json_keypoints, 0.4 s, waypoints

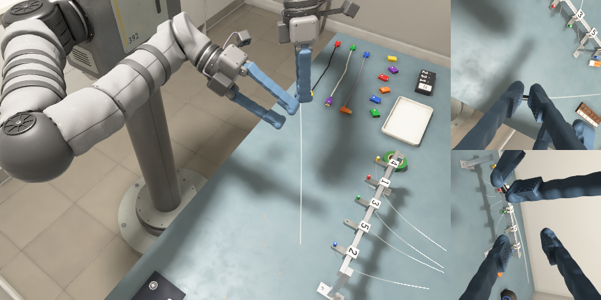R 562 -104 294, 92 7 -38, 38 0 92, 40. L 569 -25 289, 30 -19 -93, 45 -84 31, 7. Camera 718 -556 750, -34 53 -78, 84 55 0
{"right": {"points": [451.0, -113.1, 340.0, 550.2, -104.3, 266.7, 573.1, -104.6, 322.1]}, "left": {"points": [532.7, -2.4, 400.6, 575.1, -36.4, 292.8, 563.0, -13.8, 284.3]}}

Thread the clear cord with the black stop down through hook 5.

{"right": {"points": [445.6, -123.4, 345.8, 548.0, -115.6, 276.8, 567.7, -108.1, 333.0]}, "left": {"points": [520.2, -28.9, 410.5, 563.9, -59.7, 302.4, 551.5, -39.3, 294.4]}}
